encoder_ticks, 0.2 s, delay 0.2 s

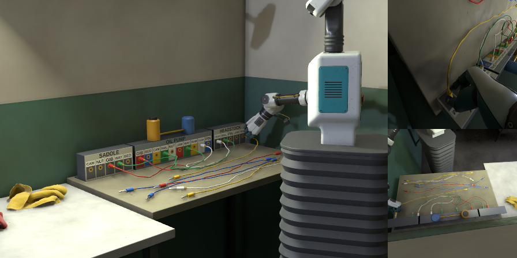R joints 1 68 69 87 -45 -119, 424 -707 871, 52 -60 -61, 38 80 -47, 2, tips 15 35 124, 15 60 126, 7 44 66, -10 42 59, -22 41 54. Torso joints 360. Base. Camera -96 1880 1442, 29 -94 -20, -95 -30 -1
2062,2818,2832,3035,1537,697,2,15,35,124,15,60,126,7,44,66,-10,42,59,-22,41,54,360,0,0,2048

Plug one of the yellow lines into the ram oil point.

2081,2807,2820,3022,1525,691,0,16,42,122,17,51,124,7,44,66,-10,41,59,-21,41,54,360,0,0,2048
